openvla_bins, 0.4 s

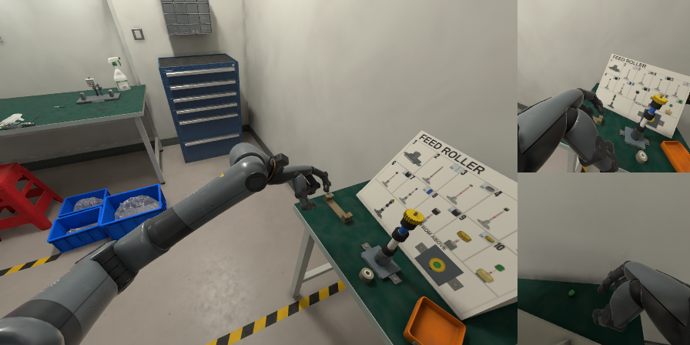R 705 255 520, -25 22 94, 96 -5 27, 16, tips 17 24 123, 26 69 125, 6 44 75, -13 40 67. L 159 70 530, 60 80 6, -59 50 -63, 32, tips 17 -13 110, 27 -79 111, 6 -44 75, -13 -41 66. Base. Head 7 39. Camera 573, 0 -78 -63

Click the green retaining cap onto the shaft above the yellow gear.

128 115 153 128 128 128 44 128 128 128 128 128 128 128 128 128 128 128 128 128 128 128 128 128 128 86 128 128 128 128 128 128 128 128 128 128 128 128 128 128 128 128 128
